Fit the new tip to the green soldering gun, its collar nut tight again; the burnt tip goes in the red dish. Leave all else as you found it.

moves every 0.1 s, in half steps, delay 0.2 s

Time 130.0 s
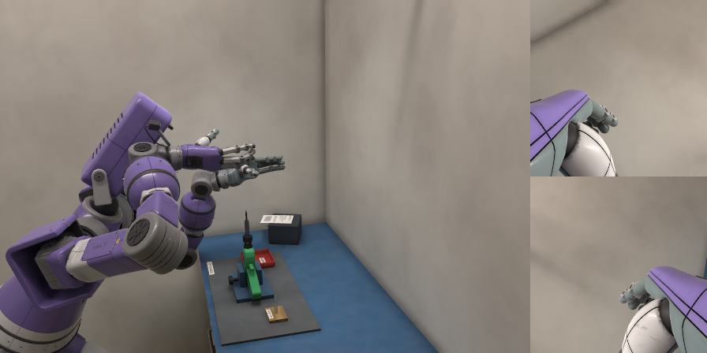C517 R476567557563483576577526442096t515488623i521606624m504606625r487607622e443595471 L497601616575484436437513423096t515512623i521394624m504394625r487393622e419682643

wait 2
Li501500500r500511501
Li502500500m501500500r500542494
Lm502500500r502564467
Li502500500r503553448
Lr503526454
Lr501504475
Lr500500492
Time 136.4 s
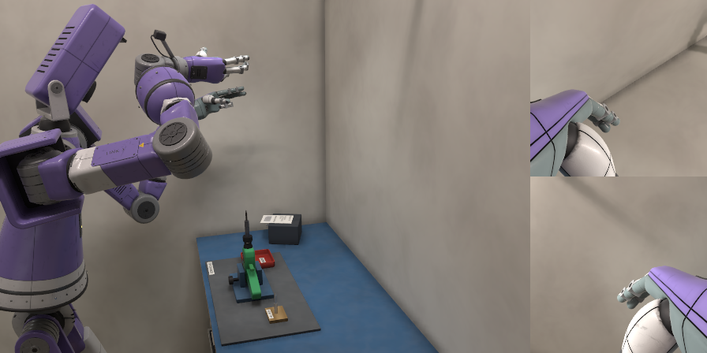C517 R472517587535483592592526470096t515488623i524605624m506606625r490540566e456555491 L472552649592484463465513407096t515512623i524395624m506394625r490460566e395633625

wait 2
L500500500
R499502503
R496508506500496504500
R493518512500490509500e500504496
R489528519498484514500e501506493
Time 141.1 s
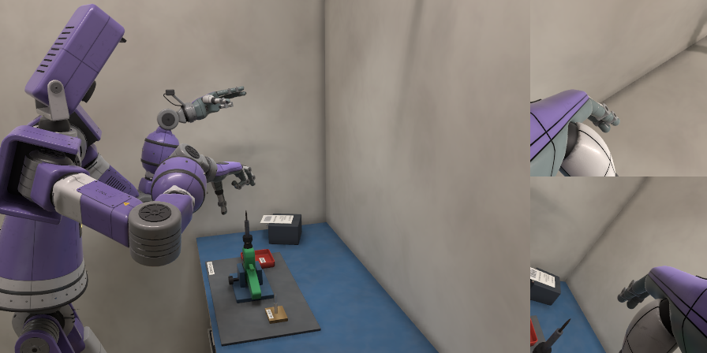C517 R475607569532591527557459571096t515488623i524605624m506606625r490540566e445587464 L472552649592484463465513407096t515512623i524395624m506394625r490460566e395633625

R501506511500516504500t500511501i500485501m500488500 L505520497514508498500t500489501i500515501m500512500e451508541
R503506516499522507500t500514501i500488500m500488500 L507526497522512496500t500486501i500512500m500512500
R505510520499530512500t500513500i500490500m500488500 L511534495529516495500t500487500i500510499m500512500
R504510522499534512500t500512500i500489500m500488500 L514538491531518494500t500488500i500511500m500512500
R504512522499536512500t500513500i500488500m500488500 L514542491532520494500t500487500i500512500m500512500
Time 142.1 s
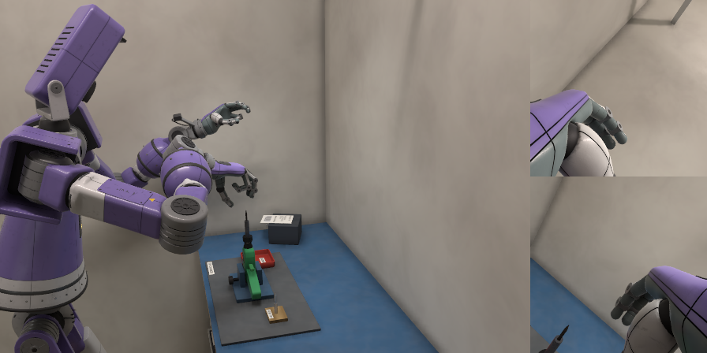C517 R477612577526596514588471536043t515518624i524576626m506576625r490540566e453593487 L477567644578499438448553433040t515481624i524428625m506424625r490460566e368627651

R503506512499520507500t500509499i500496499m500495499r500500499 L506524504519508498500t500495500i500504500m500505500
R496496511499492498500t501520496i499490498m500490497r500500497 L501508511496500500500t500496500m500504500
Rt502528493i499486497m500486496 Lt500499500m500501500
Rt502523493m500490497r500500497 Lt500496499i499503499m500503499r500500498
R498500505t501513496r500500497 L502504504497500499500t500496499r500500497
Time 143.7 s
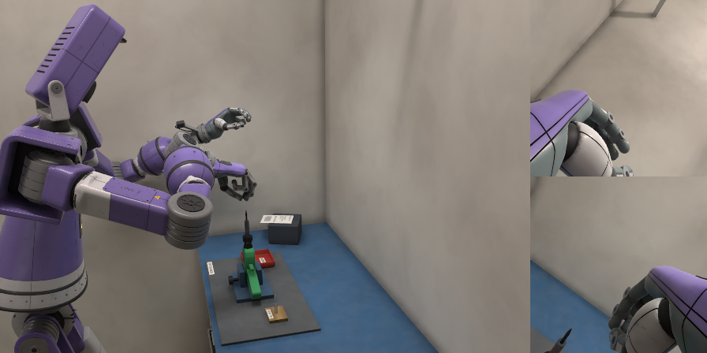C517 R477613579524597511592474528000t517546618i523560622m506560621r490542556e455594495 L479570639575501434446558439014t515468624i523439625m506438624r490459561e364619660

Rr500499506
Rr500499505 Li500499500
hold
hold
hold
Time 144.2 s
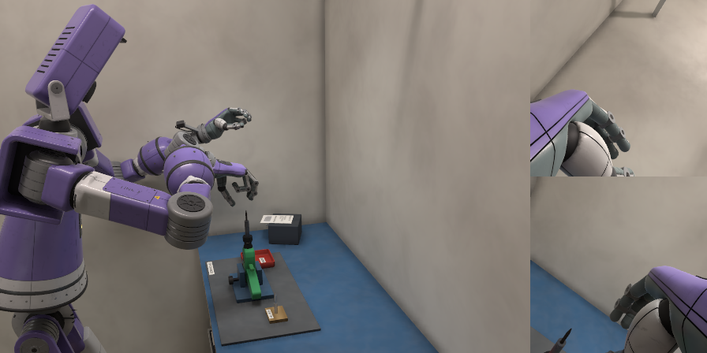C517 R477613579524597511592474528037t515521624i524572625m506573625r490540565e455594495 L479570639575501434446558439018t515470625i524437625m506437625r490460566e364619660

L503504501503500501500
L508512503506498504500
L516522506512496507500e511506495
L525534506521494512500e517510490
L534548506528494518500e523506492
L536560505536496520500e523502493
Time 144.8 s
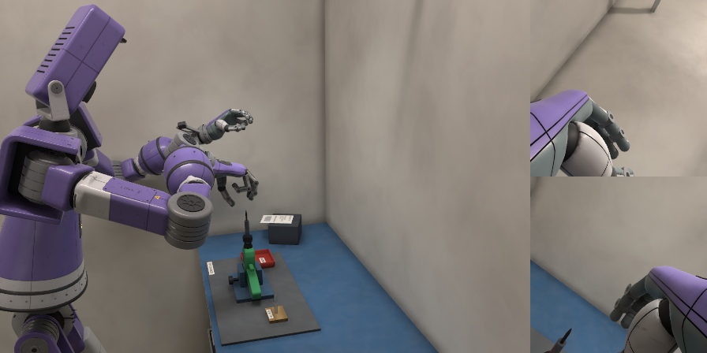C517 R477613579524597511592474528038t515520624i524573625m506573625r490540566e455594495 L481573640576506435445559441018t515470625i524437625m506437625r490460566e365618660

L537570504542498522500e528502493
L538578502549502523500e531500492
L537584498553508524500e536498492
L531586494556514525500e540498490
L524588489560522525500e541496489
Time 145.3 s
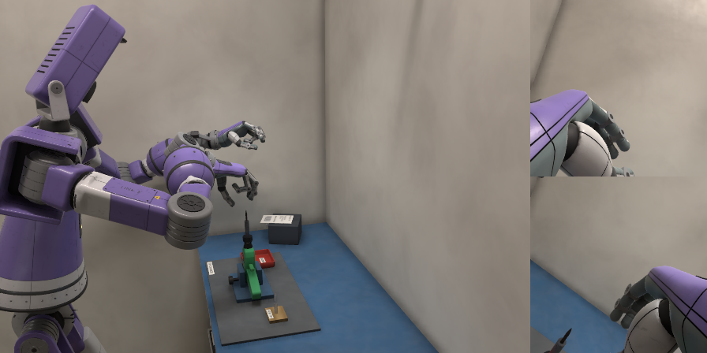C517 R477613579524597511592474528038t515520624i524573625m506573625r490540566e455594495 L490591641573540445435566461018t515470625i524437625m506437625r490460566e372619658

L516582483560530520500e542492491
L510578480560538516500e544490490
L504574476559546512500e545490488
L499562474557550508500e545486488
L493550475548552504500e541484489
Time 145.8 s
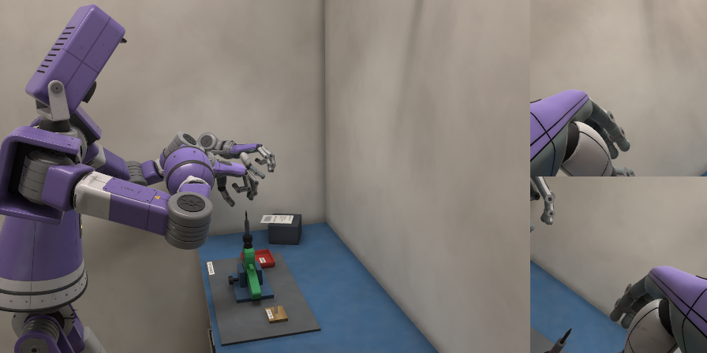C517 R477613579524597511592474528038t515520624i524573625m506573625r490540566e455594495 L495615638553576463421560512018t515470625i524437625m506437625r490460566e382618655

L490542474542554500500e539484488
L488534475538556495500e537484489
L489524476531552492500e533484491
L488518479525548493500e529486491
L490512483521542492500
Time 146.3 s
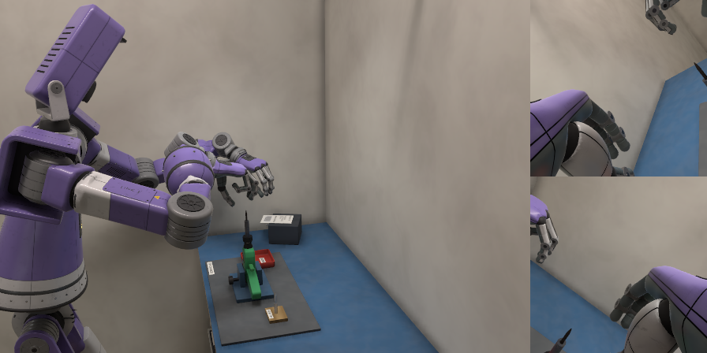C517 R477613579524597511592474528038t515520624i524573625m506573625r490540566e455594495 L492628632538590478441541569018t515470625i524437625m506437625r490460566e393615651

L491508486514534493500
L493504490510526493500
L495502494506516495500
L498502496504508498500
hold
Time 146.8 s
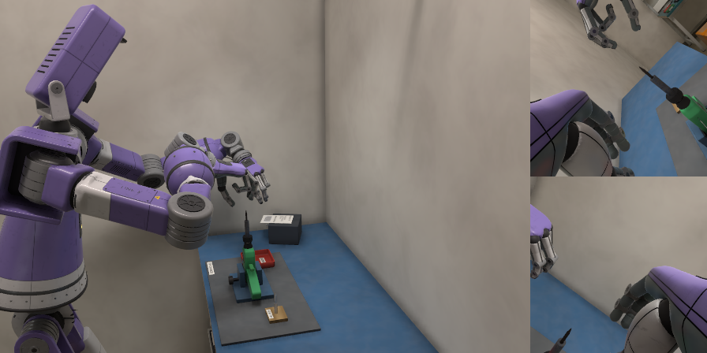C517 R477613579524597511592474528038t515520624i524573625m506573625r490540566e455594495 L490631628537591480473531591018t515470625i524437625m506437625r490460566e399611650

L500500500
hold
hold
R501500502500504500500
R503502505501508502500
R502506510500516504500
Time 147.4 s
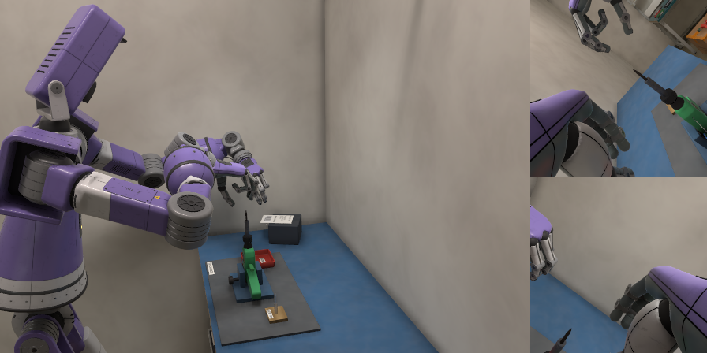C517 R477613579524597511593474528038t515520624i524573625m506573625r490540566e455594495 L489632628537591480476530592018t515470625i524437625m506437625r490460566e399611649

R502508514500522509500
R504510518499528512500
R506510522499534512500
R506510522499536512500
R506510522499534512500e500486555
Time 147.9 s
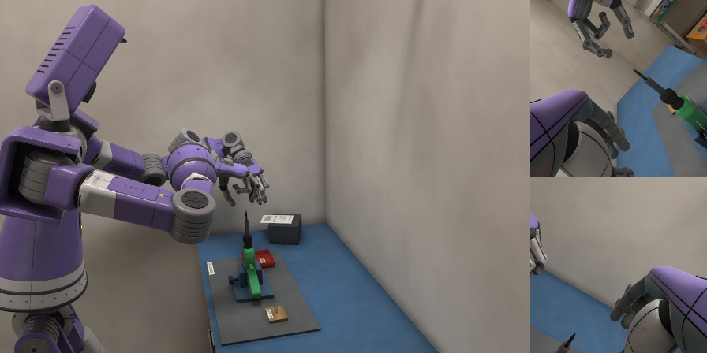C517 R478615582518598507598481510038t515520624i524573625m506573625r490540566e455595503 L489632628537591480476530592018t515470625i524437625m506437625r490460566e399611649

R505512520499534512500e504464547
R505510520499534512500e507446543
R505510520499536512500e507444543
R507510519499534512500e503450543
R506510517501530511500e498464538
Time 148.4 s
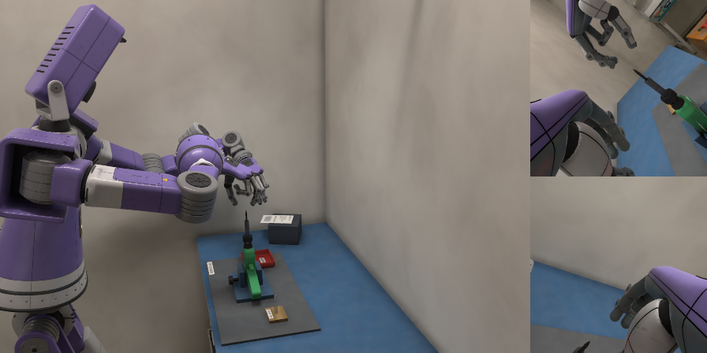C517 R479618587509600501597492478038t515520624i524573625m506573625r490540566e456589517 L489632628537591480476530592018t515470625i524437625m506437625r490460566e399611649

R505506515502526508500e496472533
R503506512501520506500e495480527
R502504508500512504500e497486517
hold
hold
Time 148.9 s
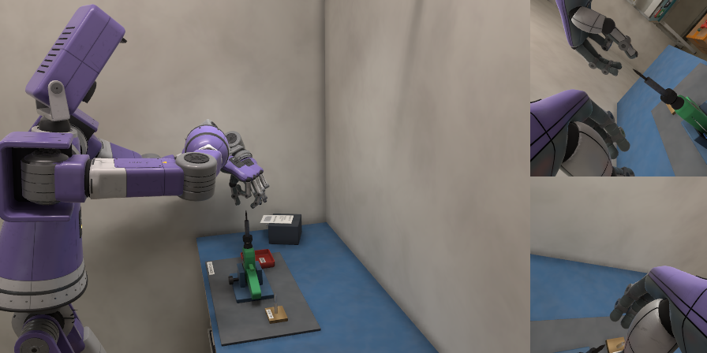C517 R480620591501600500590499456038t515520624i524573625m506573625r490540566e456580527 L489632628537591480476530592018t515470625i524437625m506437625r490460566e399611649

R500500500500500500500
R500500500
R500502500
R498516501e501498497
R498534501e501494497
R498556501e501496497
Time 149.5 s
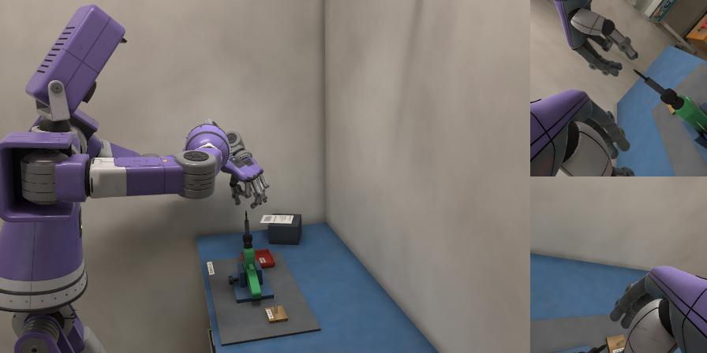C517 R480620592501600500589500455038t515520624i524573625m506573625r490540566e455579528 L489632628537591480476530592018t515470625i524437625m506437625r490460566e399611649

R500570500e500498500
R499580498e499508503
R500576500t500503500i500497500m500497500e495520504
R500568500t500506499m500498499
R500548500t501514497i499493499m500494498r500501498
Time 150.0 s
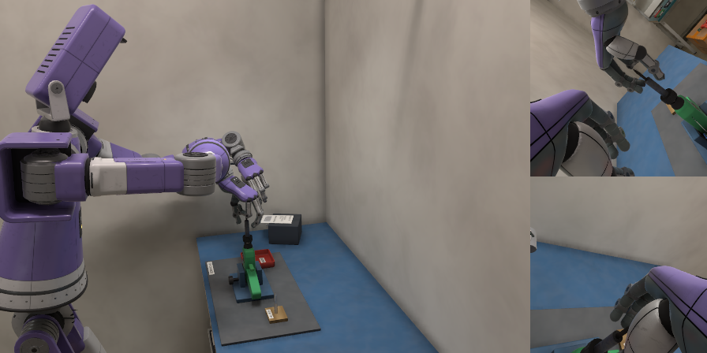C517 R480637591501600500589499455038t515520624i524573625m506573625r490540566e455579528 L489632628537591480476530592018t515470625i524437625m506437625r490460566e399611649

R499532498t500503500i500498500m500498500r500500499
R500518500t500498501i500501500m500500501r500500501
Rt500495501r500500501
R502502499r500500501
Rt500502500i500497500m500497500
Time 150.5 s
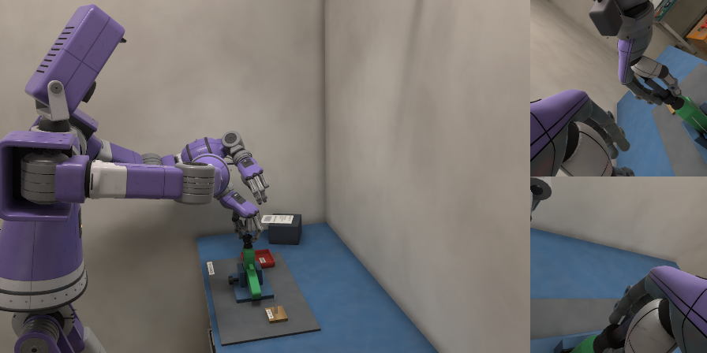C517 R480647592501600500589500455029t515525624i523569625m506570625r490540566e454585529 L489632628537591480476530592018t515470625i524437625m506437625r490460566e399611649

R500500500t500505500i500495500m500495500
Rm500495500
Rt500499500i500495500m500495500
Rt501506499i500498500m500498499r500500499
Rt502517495i499494498m500494497r500500497
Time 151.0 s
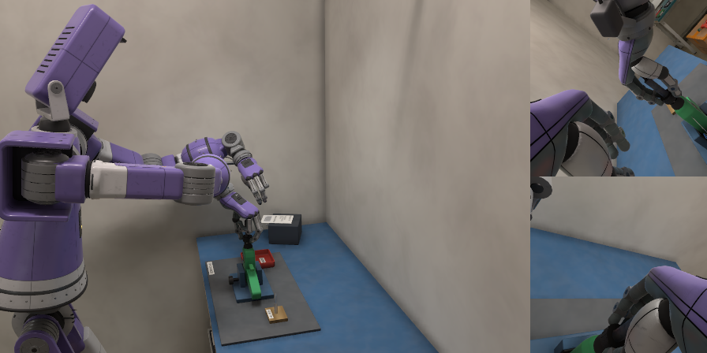C517 R480647592501600500589500455024t515527625i523565625m506566625r490540566e454585529 L489632628537591480476530592018t515470625i524437625m506437625r490460566e399611649

Rt502521493i499493497m500493496
Rt502520494r500500497
Rt502522493i499490497m500491497r500500497
Rt502524492i498488496m500489496
Rt503526490i498487496m499488495r500500497
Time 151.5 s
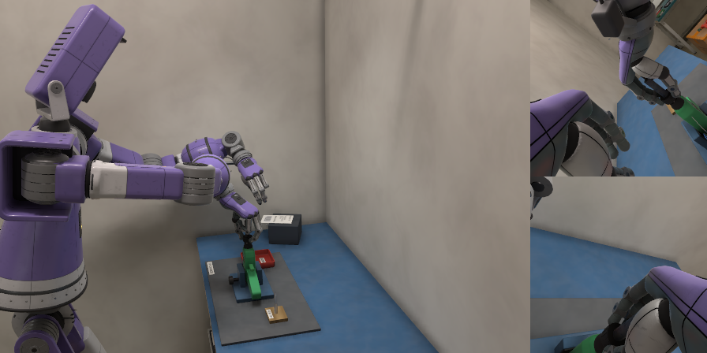C517 R480647592501600500589500455020t515529624i524564625m506564624r490540563e454585529 L489632628537591480476530592018t515470625i524437625m506437625r490460566e399611649

R502498499500492500500t503527490r500501497
R502498499500454500500
R502498499500412500500r500501497e523474427
R502498499500388500500
R502498499500384500500t502526491m501490496r500501498e518470403
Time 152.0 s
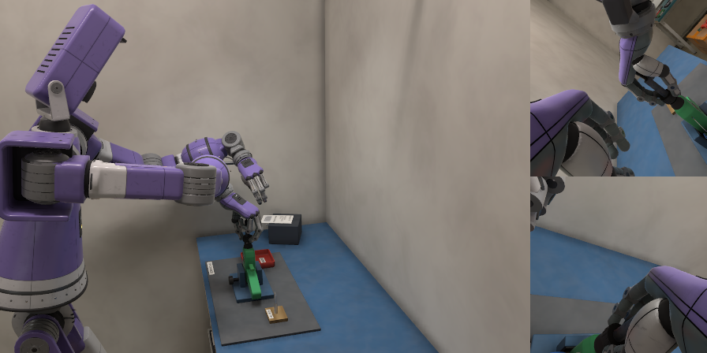C517 R480647592501600500597500474019t515529624i523564625m505563624r490541559e455584526 L489632628537591480476530592018t515470625i524437625m506437625r490460566e399611649

R502500499500384500500
R500498500500384500500t501524492i498489497m500491497r500501499e505472422
R500498500501400502500r500501499
R500500500501418502500t501522493i499490497e501462475
R500500500501428502500t500520494m500492497
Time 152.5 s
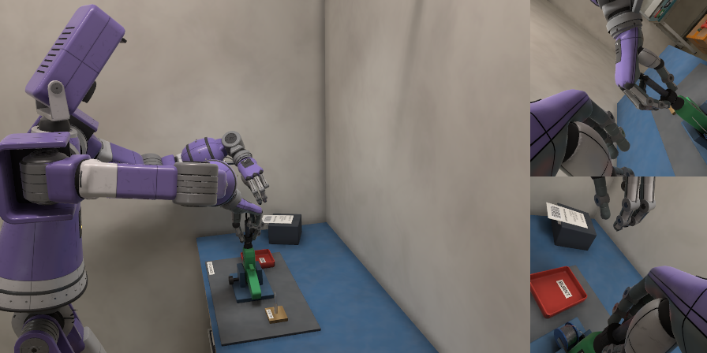C517 R480647591501600499572500569019t516529624i523564625m506564625r490543556e459577504 L489631627537591480476530592018t515470625i524437625m506437625r490460566e399611649

R500500500500430500500t500518494i499490497
R503500501502436499500t500517494i498491497m501493497
R501500502502438499500t501516495e498542496
R501498502501438502500e496570500
R503498501500426500500t501520494m500492497e489588519
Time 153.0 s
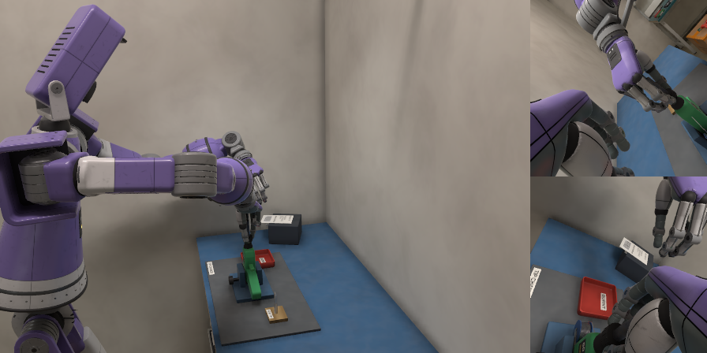C517 R480647591501600500518500598020t515529624i524564625m506564625r490543555e459572501 L489632628537591480476530592018t515470625i524437625m506437625r490460566e399611649

R502500499500414500500t501521493i499490497e486578546
R500500500500404500500t501522493m499491497
R500500500498394501500t500521493m499491496
R498500501500410500500t500520493
R498498501500450500500t500519494
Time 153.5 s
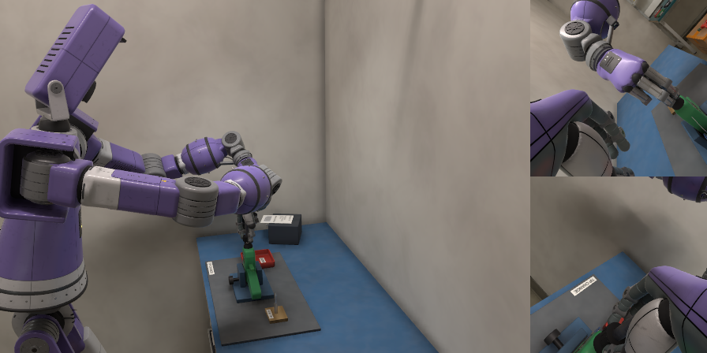C517 R480647591501600500447500585020t515530624i524565625m506564625r490543555e457589509 L489632628537591480476530592018t515470625i524437625m506437625r490460566e399611649

hold
hold
hold
hold
hold
